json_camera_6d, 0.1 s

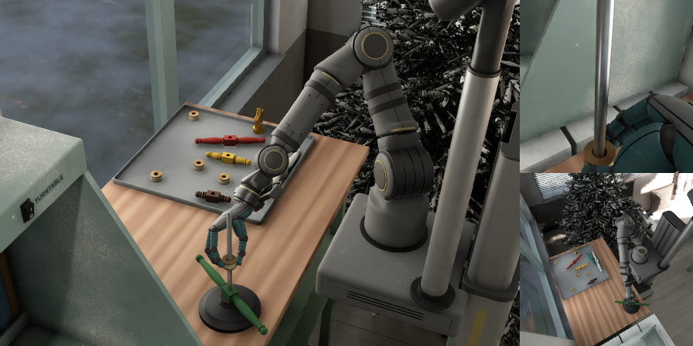R -59 172 1452, 11 99 -6, -98 10 -16, 21, tips 13 23 104, 16 55 105, 4 56 105. Base. Camera 1149, 2 -80 -60
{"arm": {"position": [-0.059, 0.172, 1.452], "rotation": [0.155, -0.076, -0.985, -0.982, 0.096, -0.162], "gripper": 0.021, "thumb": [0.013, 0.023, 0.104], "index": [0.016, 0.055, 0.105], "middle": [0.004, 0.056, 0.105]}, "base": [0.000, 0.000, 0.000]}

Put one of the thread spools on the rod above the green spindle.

{"arm": {"position": [-0.060, 0.217, 1.485], "rotation": [0.154, -0.067, -0.986, -0.983, 0.096, -0.160], "gripper": 0.005, "thumb": [0.016, 0.048, 0.094], "index": [0.016, 0.037, 0.098], "middle": [0.004, 0.048, 0.102]}, "base": [0.000, 0.000, 0.000]}
